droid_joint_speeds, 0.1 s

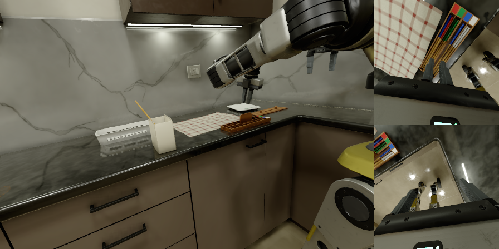R joints 101 54 -86 107 -80 100 -126, 420 -235 1097, 0 0 -100, 0 -100 0, 110. L joints 71 17 -69 82 55 -100 -2, 535 77 981, 23 9 -97, -82 -51 -24, 15. Torso joints 462. Camera -257 542 1139, 95 -18 -27, -21 -97 -11

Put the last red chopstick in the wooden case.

[0.00, 0.00, 0.00, -0.01, 0.00, 0.00, -0.01, 0.00, -0.32, 0.93, 0.46, 1.01, -0.08, 0.15, 0.76, 0.86, 0.000]
